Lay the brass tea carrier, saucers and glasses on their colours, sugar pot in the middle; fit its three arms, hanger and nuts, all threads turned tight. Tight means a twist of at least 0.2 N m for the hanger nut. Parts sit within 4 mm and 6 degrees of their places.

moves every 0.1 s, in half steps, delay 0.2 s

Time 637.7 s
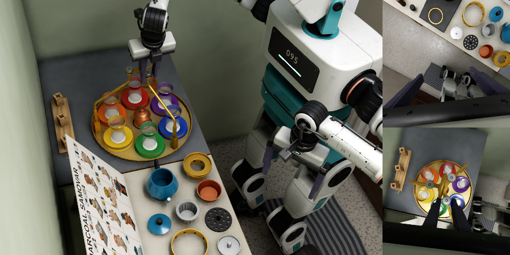C550 R479772532489597520587500549028e499704592 L579775438500600500416500554128e638719394

R502500504501384499500
R500500506501384499500
R500500506500384500500e523528563
R499500504500388500472
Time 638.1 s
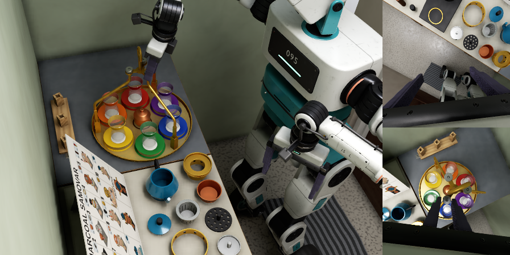C550 R480771532477597504518500598028e502708605 L579775438500600500416500554128e638719394

R500500503500424500500
hold
R500500497503532500500
R501500496503582500500e482474458
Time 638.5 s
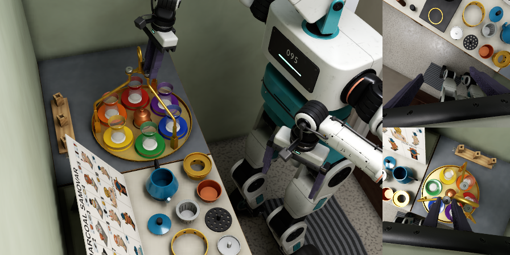C550 R479771533480597487446501584027e506714616 L579775438500600500416500554128e638719394

R501500496500608500500
R501500496500616500500
R498500496500618500500e480470434
R497500494500616500500
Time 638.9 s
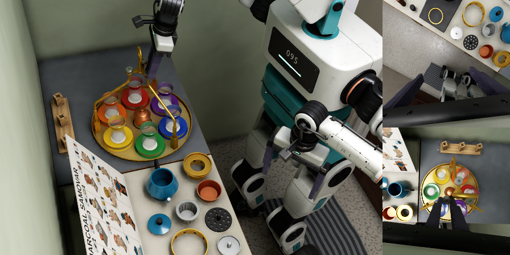C550 R480771533477597498491500600022e503710609 L579775438500600500416500554128e638719394

R497500497500616500500
R497500497499618501500e492486451
R496500499499618501500
R496500499500614500510
